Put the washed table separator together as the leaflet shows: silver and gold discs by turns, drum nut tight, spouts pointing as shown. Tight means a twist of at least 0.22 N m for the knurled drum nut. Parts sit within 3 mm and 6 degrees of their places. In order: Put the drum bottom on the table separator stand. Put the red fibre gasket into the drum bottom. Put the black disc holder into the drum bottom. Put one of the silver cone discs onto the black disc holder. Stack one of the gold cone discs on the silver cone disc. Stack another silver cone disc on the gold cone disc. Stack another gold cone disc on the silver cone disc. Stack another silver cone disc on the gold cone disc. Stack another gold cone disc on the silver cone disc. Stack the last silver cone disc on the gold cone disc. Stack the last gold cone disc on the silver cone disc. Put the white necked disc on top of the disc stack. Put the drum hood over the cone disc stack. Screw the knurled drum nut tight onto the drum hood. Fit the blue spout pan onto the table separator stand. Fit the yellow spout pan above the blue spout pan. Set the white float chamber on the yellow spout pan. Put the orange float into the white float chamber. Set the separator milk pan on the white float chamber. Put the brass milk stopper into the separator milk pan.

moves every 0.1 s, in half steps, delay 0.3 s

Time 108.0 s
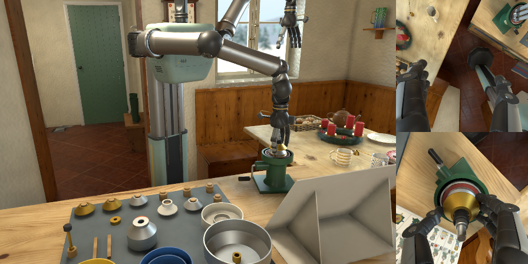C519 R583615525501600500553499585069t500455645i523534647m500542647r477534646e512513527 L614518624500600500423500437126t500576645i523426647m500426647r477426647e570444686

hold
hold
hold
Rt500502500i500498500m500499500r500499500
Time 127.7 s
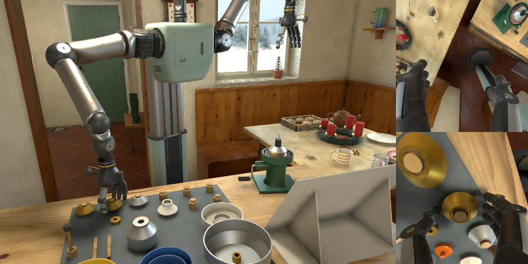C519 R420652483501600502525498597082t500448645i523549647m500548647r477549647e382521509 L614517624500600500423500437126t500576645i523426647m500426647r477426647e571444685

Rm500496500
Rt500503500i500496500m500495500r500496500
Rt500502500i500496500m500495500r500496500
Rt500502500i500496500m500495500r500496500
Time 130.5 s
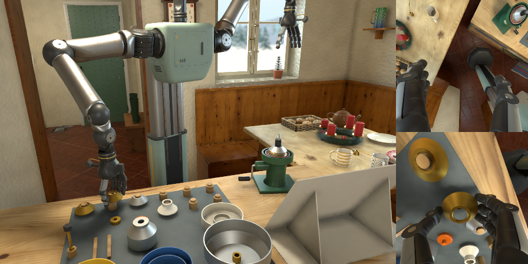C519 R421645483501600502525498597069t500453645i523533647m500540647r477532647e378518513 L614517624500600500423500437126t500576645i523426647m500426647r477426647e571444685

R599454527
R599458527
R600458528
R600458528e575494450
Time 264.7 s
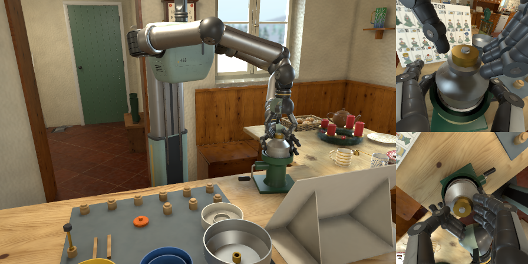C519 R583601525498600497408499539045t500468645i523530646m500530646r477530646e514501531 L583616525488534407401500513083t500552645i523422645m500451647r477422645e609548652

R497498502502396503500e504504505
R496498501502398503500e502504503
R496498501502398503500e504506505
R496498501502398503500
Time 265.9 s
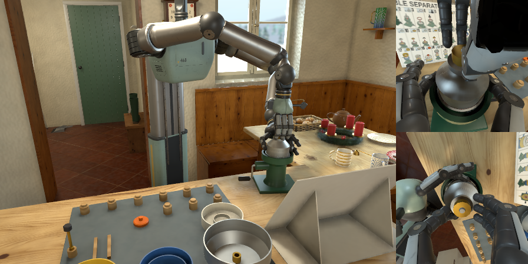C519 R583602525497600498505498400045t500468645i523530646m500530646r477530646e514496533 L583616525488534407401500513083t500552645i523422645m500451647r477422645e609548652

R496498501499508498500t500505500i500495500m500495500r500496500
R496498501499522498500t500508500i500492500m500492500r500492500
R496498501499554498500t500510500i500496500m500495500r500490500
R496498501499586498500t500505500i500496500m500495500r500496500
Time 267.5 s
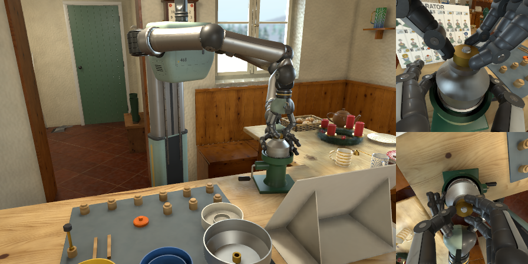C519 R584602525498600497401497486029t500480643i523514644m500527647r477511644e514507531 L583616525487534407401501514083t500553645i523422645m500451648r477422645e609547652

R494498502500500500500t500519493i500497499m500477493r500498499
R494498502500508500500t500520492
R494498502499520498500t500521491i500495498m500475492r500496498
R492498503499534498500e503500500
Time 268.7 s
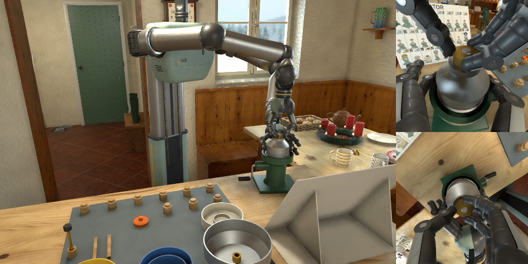C519 R584601525497600497406498533029t500481644i523510643m500527648r477509643e514506531 L583616525486534407401501515083t500552645i523422645m500452648r477422645e610547652

hold
hold
hold
R494500505500508500500i500506502r500496498
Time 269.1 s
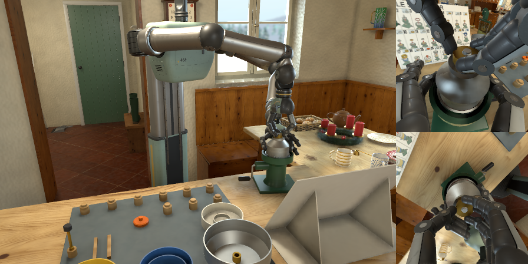C519 R584601525498600497415500553029t500481644i523508643m500528648r477510643e514506530 L583616525486534407401501515083t500552645i523422645m500452648r477422645e610547652

R494500505500518500500
R494500505500530497500e501498504
R494500505500542497500
R494500505499548498500t500520492i500509504m500473490r500493498
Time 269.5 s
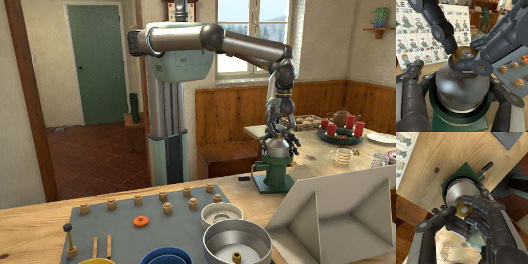C519 R584601525497600497418500557029t500481644i523507643m500528648r477511643e514507531 L583616525486534407401501515083t500552645i523422645m500452648r477422645e610547652

R495500506499546498500i500511505r500491497e505506506
R496500508500530497500e501500507
Ri500515506r500489496
R498500507
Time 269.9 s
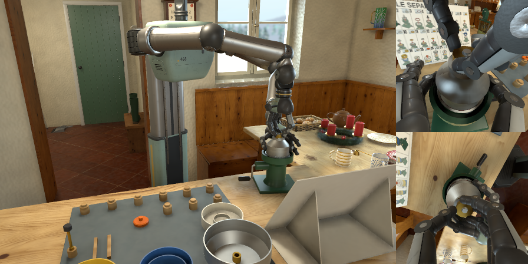C519 R583601524497600497438501579029t500481644i523504641m500528647r477514644e514507531 L583616525486534407401501515083t500552645i523422645m500452648r477422645e609547651

hold
Rt500516494i500511505m500481495r500493498 Lt500482500m500527497
Rt500505498i500503501m500493498r500498499 Lt500494500m500509500
R498498507t500499500i500501500m500501500r500501500 L496498505t500501500m500499500
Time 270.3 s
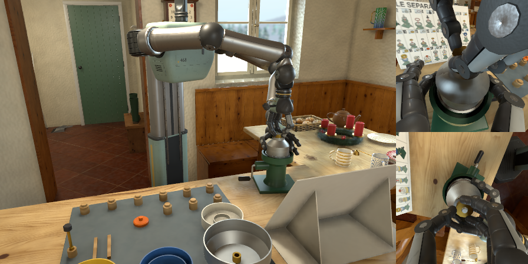C519 R583601524498600497445501583029t500481644i523505642m500528647r477513644e514506530 L583616525486534407401500515083t500552645i523422645m500452648r477422645e610547652

hold
R498496507r500501500 Lt500501500
R498482507t500499500i500503501m500501500r500501500 Lt500501500m500501500
R496468505t500498500i500506501m500503500r500504500 L498496504500498500500t500503500m500499500
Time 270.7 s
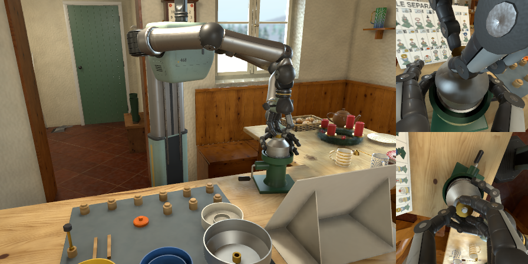C519 R583601525498600497445501584033t500479644i523504641m500529648r477514644e514506530 L583616525486534407401500515087t500553645i523422645m500449648r477422645e610547652

R495466504t500493500i500515503m500506499r500510501e502474509 L499490518t500510501i500492496m500491500r500492496
R494470502t500490500i500521504m500508499r500514502e503476510 L503480536t500515500i500486493m500484499r500486492
R496478501t500487500i500522504m500509499r500516502e504484512 L507468561t500516500i500486492m500484499r500486492
R496488501500500500500t500487500i500520502m500509499r500515501e503494508 L510460581t500512500i500487491m500487499r500487492
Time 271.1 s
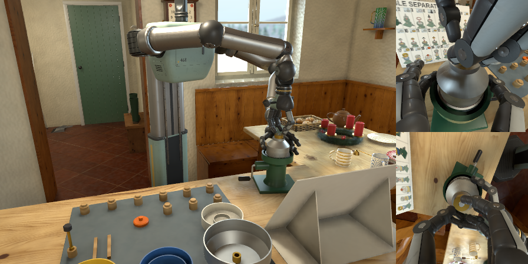C519 R584597525498600497446501584036t500477644i523508642m500531648r477516644e513504530 L583616526487534407401500514090t500556645i523422645m500447648r477422645e610547652

Rt500487501i500517501m500510500r500514501e505504506 L513458596t500508500i500488491r500490493
Rt500487500i500515500m500511500r500513500 L515458597r500491494
Rt500487500i500514500m500512500r500513500 L513464601t500501500r500494495
Rt500487500i500513500m500512500r500513500 L512470604499500498500t500499500i500498498
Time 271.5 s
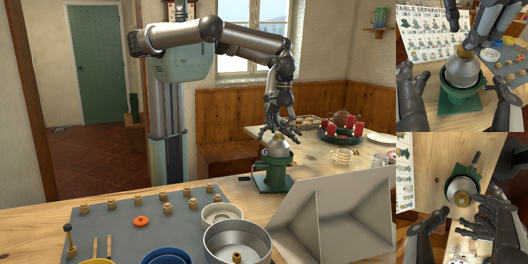C519 R584593525498600497446501584059t500464645i523532646m500541646r477534646e513499531 L585609541488534407401500513126t500573645i523405635m500429647r477406636e611541665

Rt500487500i500512500m500511500r500512500 L514474603497498500500r500498498
Rt500487500i500512500m500511500r500512500 L515476605497496500500i500499499
Rt500486500i500512500m500511500r500512500 L514476603497496500500
Rt500488500i500512500m500512500r500512500 L514476603496496501500
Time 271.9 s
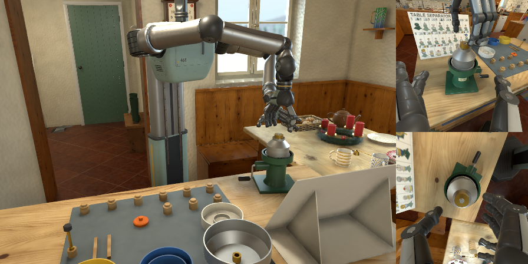C519 R584594525498600497446501584088t500450645i523549646m500555647r477549647e513499531 L589602563489534407401500512126t500575645i523399630m500427647r477399630e608529685

Rt500489500i500510500m500511499r500511500 L517478603496496501500
Rt500489500i500507501m500511497r500508500 L515478605496496501500
Rt500489498i500511498m500510495r500511498 L515476605496494501500e452446550
Rt500488496i500512496m500511493r500511496 L515476605497494500500e448450548
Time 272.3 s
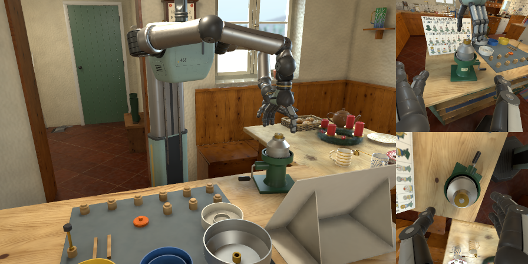C519 R584594525498600497446501584117t500435645i523564647m500570647r477564647e513499531 L593597586492531405400500508126t500574645i523397629m500427647r477398629e599517702

Rt500488495i500513494m500511492r500512494 L515476605497496500500
Rt500490495m500508495 L515476605496496501500
Rm500504498r500505497 L514480600496496501500
Rm500500501 L514480593497496500500
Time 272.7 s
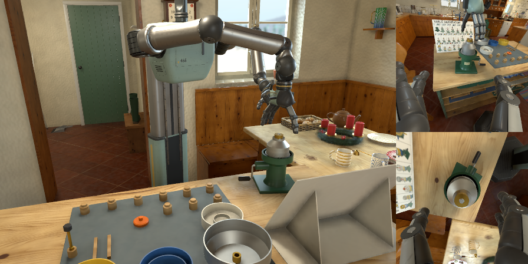C519 R584593525498600497446501584126t500423643i523577644m500582641r477577645e513500531 L597592609496529404400500504126t500574645i523397629m500427647r477398629e588505714

Rm500498502 L511484573497496500500
R494498499m500497502 L506488551
Rm500497502 L502492529
L500496513
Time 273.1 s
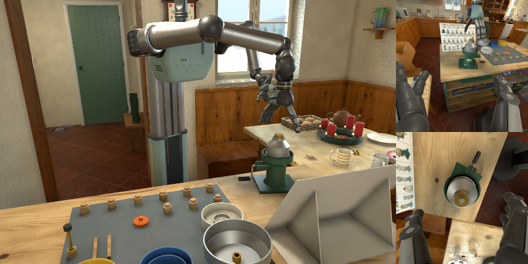C519 R584594525498600497446501584126t500415639i523583641m500588638r477583641e513500531 L601588630500527404400499500126t500574645i523397629m500427647r477398629e579495720

hold
hold
hold
hold
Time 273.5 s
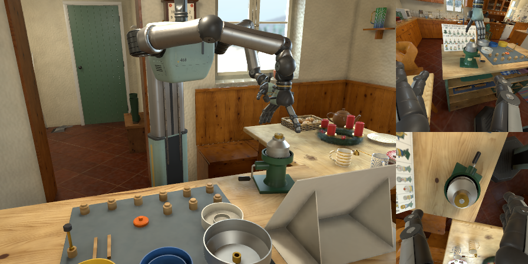C519 R583594525498600497446501584126t500415639i523583641m500585640r477583641e513499530 L602587636500526404400499500126t500574645i523397629m500427647r477398629e576493721

L496496501
L493496498
hold
L494498499
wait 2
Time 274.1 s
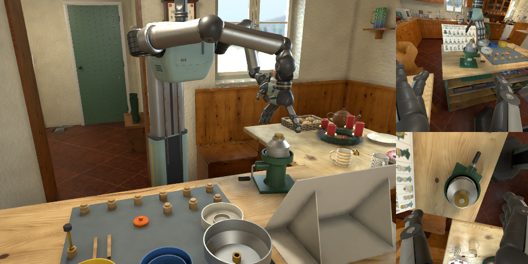C519 R583594525498600497446501584126t500415639i523583641m500584641r477583641e513499530 L601586635500526403400499500126t500574645i523397629m500427647r477398629e576493721

hold
B499496506
B496489517
B492479532
B489470545
B487463555
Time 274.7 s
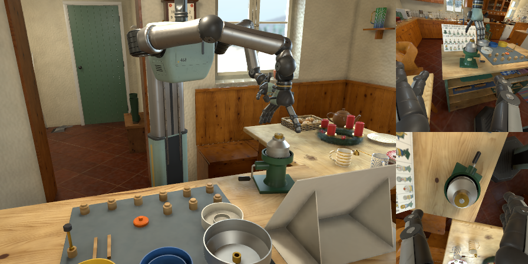C519 R584594526498600497445501584126t500415639i523583641m500584641r477583641e513499530 L601587636501526404400499499126t500574645i523397629m500427647r477398629e575493721

B485456565
B484453570
B484452572
B484452573
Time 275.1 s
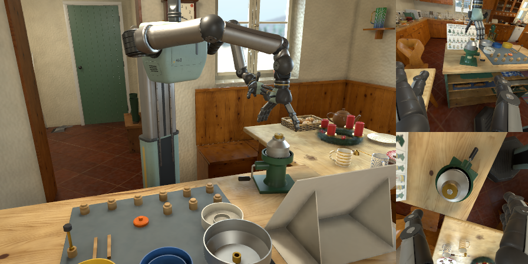C519 R584593536498600497435501576126t500415639i523583641m500584641r477583641e512499531 L586586648513526404401499487126t500574645i523397629m500427647r477398629e550492729

B485454570
B486459562
B488465552
B491473540
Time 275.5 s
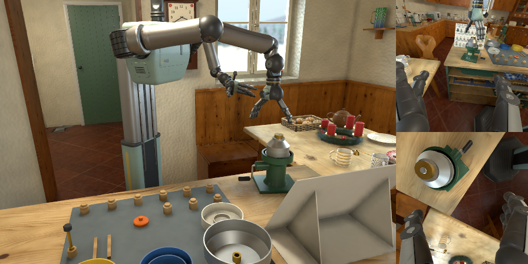C519 R580593553499600497420501560126t500415639i523583641m500584641r477583641e512500534 L559586663533526409406499466126t500574645i523397629m500427647r477398629e506493734

B494482527
B497493513
hold
hold
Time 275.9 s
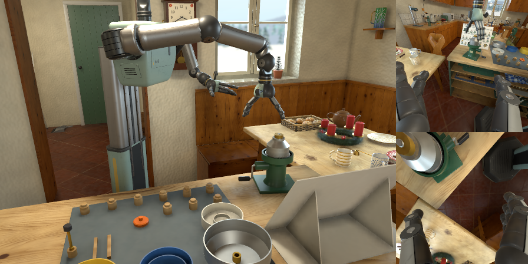C519 R574593565500600496411501546126t500415639i523583641m500584641r477583641e511500535 L536586669547526416413499451126t500574645i523397629m500427647r477398629e473493732

hold
hold
hold
hold
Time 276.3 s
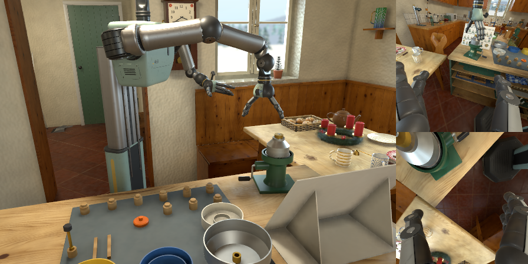C519 R575594567499600496410501544126t500415639i523583641m500584641r477583641e511500536 L534587671549526417414499449126t500574645i523397629m500427647r477398629e468493731

hold
hold
hold
R486488485
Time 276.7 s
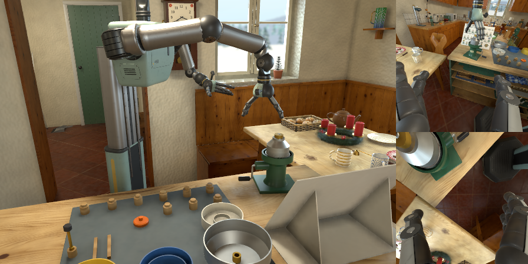C519 R574593566500600497410501544126t500415639i523583641m500584641r477583641e511499535 L533586670549526417414499449126t500574645i523397629m500427647r477398629e468493731

R471478466
R452482441502496499500e486462417
R436494423500492500500e476462397
R429504415500490500500e472474398
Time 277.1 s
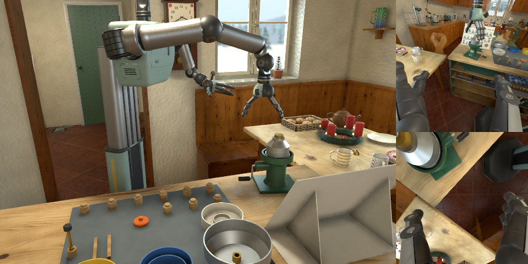C519 R574594567499600496410501544126t500415639i523583641m500584641r477583641e511499533 L534587671549526417414499449126t500574645i523397629m500427647r477398629e468493731

R429510415501488502500e466484400
R428512414501488502500e459486405
R427514412500486500500e455490409
R428514414500486500500e450504410
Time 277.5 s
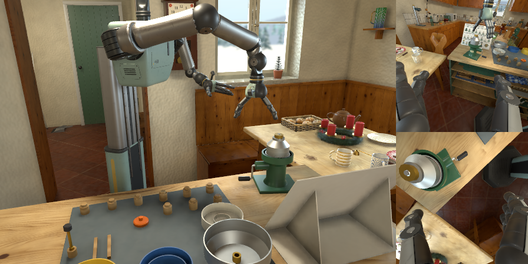C519 R562592551500600496408502540126t500415639i523583641m500584641r477583641e506491511 L533586670549526417414499449126t500574645i523397629m500427647r477398629e468493731

R427514412501486502500e446512410
R426514411501484502500e439506418
R427514412500484500500
R428514414500484500500
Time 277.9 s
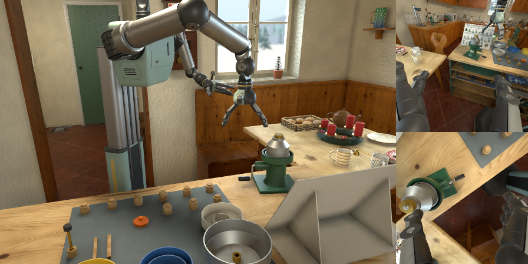C519 R548594535501600497405502532126t500415639i523583641m500584641r477583641e496489490 L534586671549526417414499449126t500574645i523397629m500427647r477398629e468493731

R427514412500484503500
R428514414500484503500
R429516411500484500500
R427516410500482500500
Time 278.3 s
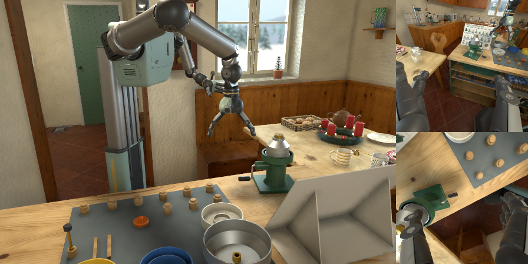C519 R531598513501600498402502519126t500415639i523583641m500584641r477583641e481490472 L533586670549526417414499449126t500574645i523397629m500427647r477398629e468493731

R430516413501482502500e407536448
R430518410501482502500
R431522407500484500500
R436520411500484500500e406536474
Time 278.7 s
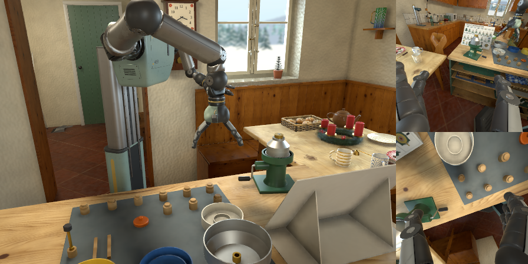C519 R516601494501600498400501506126t500415639i523583641m500584641r477583641e462493459 L533586671549526417414499449126t500574645i523397629m500427647r477398629e468493731

R437520409498482501500
R438524407498482501500
R441524407500484500500
R445526409500484500500
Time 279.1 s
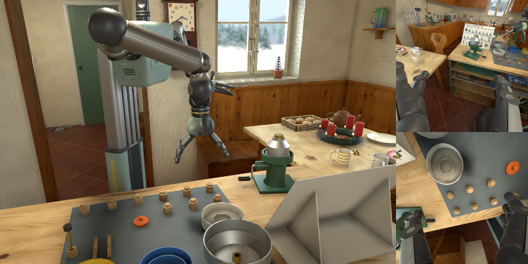C519 R503605477501600499400501495126t500415639i523583641m500584641r477583641e440501450 L533586670549526417414499449126t500574645i523397629m500427647r477398629e468493731

R445528403500484500500
R451530404500484500500
R455532403500484500500e474522500
R461536404498484501500e493520501
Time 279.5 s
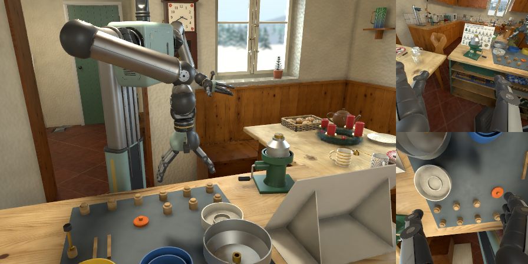C519 R489611454501600499402501480126t500415639i523583641m500584641r477583641e423508449 L533586670549526417414499449126t500574645i523397629m500427647r477398629e468493731

R465538403498486501500
R475540403500486500500
R483544399500486500500
R494548404499488498500
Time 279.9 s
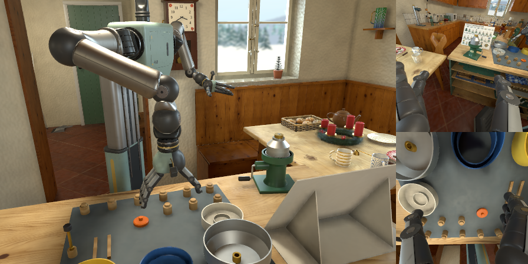C519 R479619432500600500405500468126t500415639i523583641m500584641r477583641e416512449 L533586670549526417414499449126t500574645i523397629m500427647r477398629e468493731

R503550412499488498500
R509542430497490500500
R512530450497494500500
R509516473
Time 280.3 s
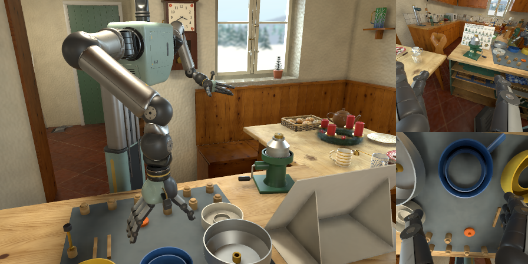C519 R476629411500600501409500459126t500415639i523583641m500584641r477583641e427515449 L533586670549526417414499449126t500574645i523397629m500427647r477398629e468493731

R504506489
R499502496
hold
R498498501
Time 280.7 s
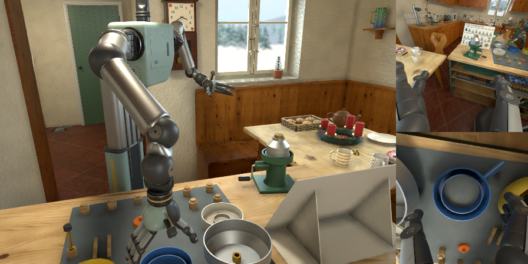C519 R478636399500600501411500454126t500415639i523583641m500584641r477583641e441522450 L534586670549526417414499449126t500574645i523397629m500427647r477398629e468493731

hold
hold
hold
R500498503
hold
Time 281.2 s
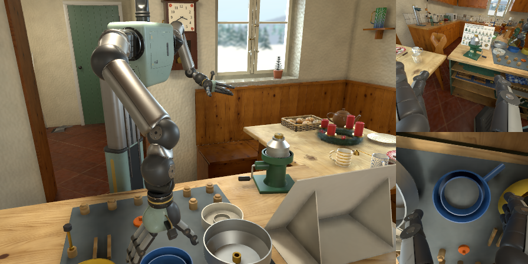C519 R478637398500600500411500454126t500415639i523583641m500584641r477583641e441522451 L533586670549526417414499449126t500574645i523397629m500427647r477398629e468493731

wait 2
R498498501500506500500
R498498501500514500500
R498498501500524500500
R498498501500530500500
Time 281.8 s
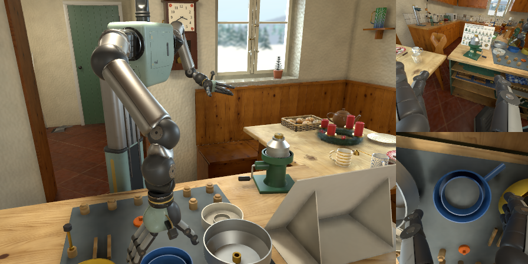C519 R479637398500600500411500454126t500415639i523583641m500584641r477583641e441522451 L533586670549526417414499449126t500574645i523397629m500427647r477398629e468493731

R497498500500534500500
R498498501500536500500
R498498501500538500500
R498498501500536500500
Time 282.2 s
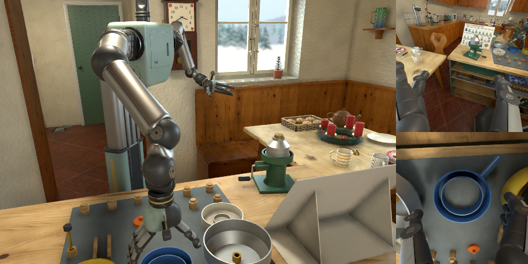C519 R479637398500600500404500472126t500415639i523583641m500584641r477583641e441523451 L533586670549526417414499449126t500574645i523397629m500427647r477398629e468493731

R498498501500536500500
R498498501500536500500
R498498501500532500500
R498498501502524499500
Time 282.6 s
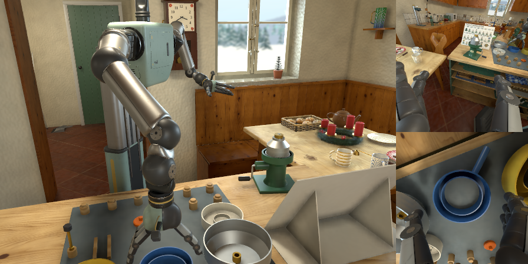C519 R479637398500600500400500500126t500415639i523583641m500584641r477583641e441524451 L533586670549526417414499449126t500574645i523397629m500427647r477398629e468493731

R498498501502516499500
R498498501500510500500
hold
hold
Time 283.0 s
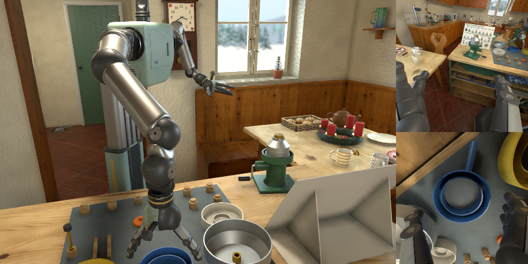C519 R479637398500600500402500522126t500415639i523583641m500584641r477583641e441525451 L533586670549526417414499449126t500574645i523397629m500427647r477398629e468493731

R498500501500500500500
hold
hold
hold
R496518501
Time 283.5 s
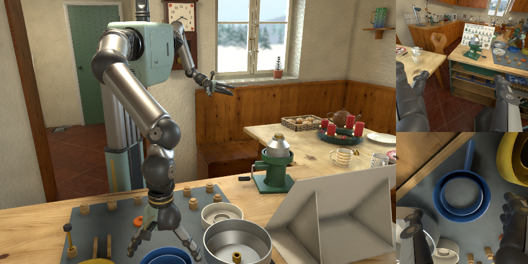C519 R479637398500600500403500525126t500415639i523583641m500584641r477583641e441525451 L533586670549526417414499449126t500574645i523397629m500427647r477398629e468493731

R494538499
R496546498498502501500
R499542498
R498528501
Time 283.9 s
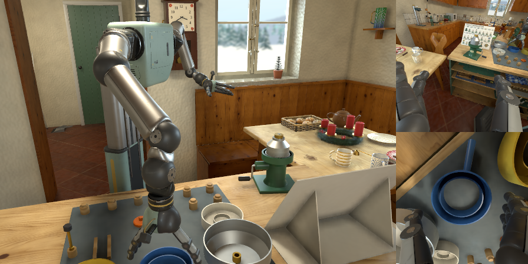C519 R478640398500600500403500525126t500415639i523583641m500584641r477583641e442527451 L533586670549526417414499449126t500574645i523397629m500427647r477398629e468493731

R498512501
R498504501
hold
hold
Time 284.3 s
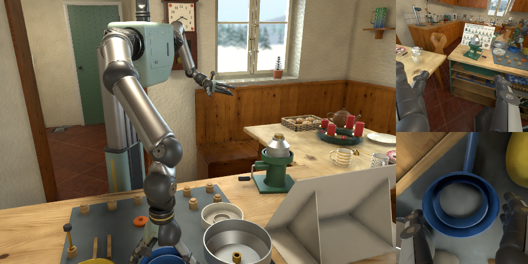C519 R478648398499600500403499525126t500415639i523583641m500584641r477583641e447534454 L534586670549526417414499449126t500574645i523397629m500427647r477398629e468493731

hold
Rt500503502i500497502m500495503r500498502
Rt500504503i500496503m500494504r500496503
Rt500504503i500496503m500494504
Rt500505503i500495503m500494503r500494503
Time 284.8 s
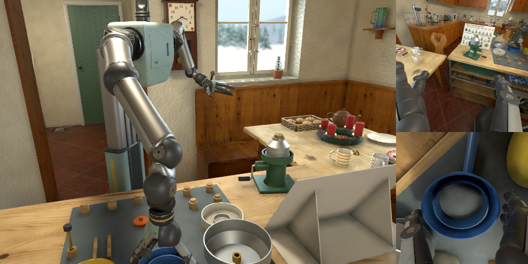C519 R478648398499600500403500525126t500415639i523583641m500584641r477583641e447534454 L533586670549526417414499449126t500574645i523397629m500427647r477398629e468493731

Rt500501500i500494503m500493503r500494503
Ri500494503m500498501r500495503
Ri500495502r500496502
Ri500495501r500496501
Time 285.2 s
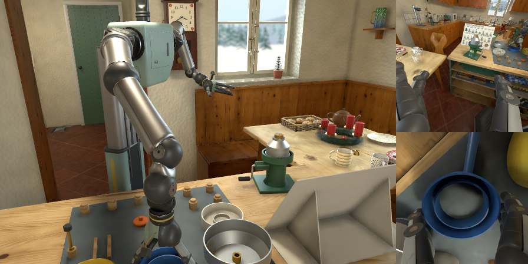C519 R478648398500600500403500525126t500418642i523578644m500578645r477578644e447534454 L533586670549526417414499449126t500574645i523397629m500427647r477398629e468493731

Ri500495500r500495500
Rt500501501i500500501m500498501r500499500
Rt500510505i500498502m500494503r500497502
Rt500519508i500493503m500490504r500493504
Rt500525508i500487503m500487504r500488504
